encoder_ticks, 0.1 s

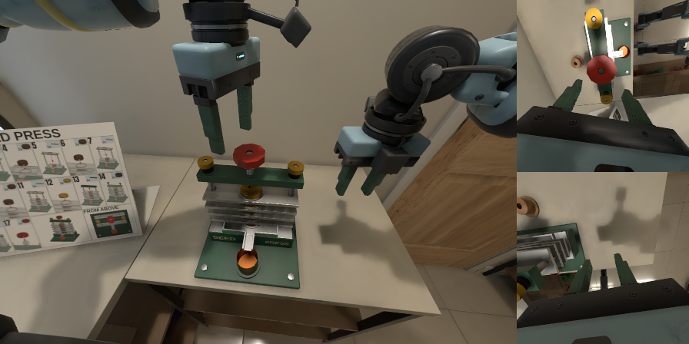R joints 148 39 -103 110 -65 88 63, 445 -160 200, 0 1 -100, 9 -100 -1, 41. L joints 150 22 -89 92 121 -101 -39, 447 71 309, 0 -1 -100, -93 37 0, 73. Torso joints 399. Base. Head 5 42. Camera 200 7 450, 74 7 -67, 9 -100 0
3734,2487,872,3305,1304,3047,2767,41,3750,2301,1035,3094,3421,897,1608,73,399,0,0,2048,2106,2527

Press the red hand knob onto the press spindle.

3735,2487,873,3305,1304,3048,2767,41,3750,2383,1026,3147,3416,890,1579,73,398,0,0,2048,2106,2526
